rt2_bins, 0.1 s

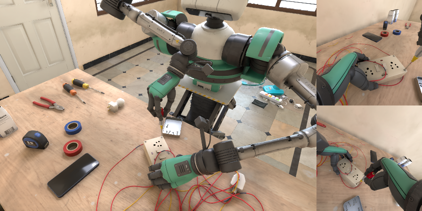R 424 26 149, 12 6 -99, 95 -31 9, 2, tips 17 37 123, 25 56 126, 4 53 124, -10 41 57, -19 34 62. L 508 103 28, -27 -50 -83, -87 49 -1, 70, tips 15 -4 125, 22 -88 126, 4 -89 125, -12 -90 121, -28 -85 109. Camera 804 295 562, -62 -47 -63, -61 79 1

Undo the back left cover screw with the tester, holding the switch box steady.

0 128 128 128 128 128 128 255 128 128 128 128 128 128 128 128 128 128 128 128 128 128 128 128 128 128 128 128 128 109 128 128 128 128 128 128 128 128 128 128 128 128 128 128 128
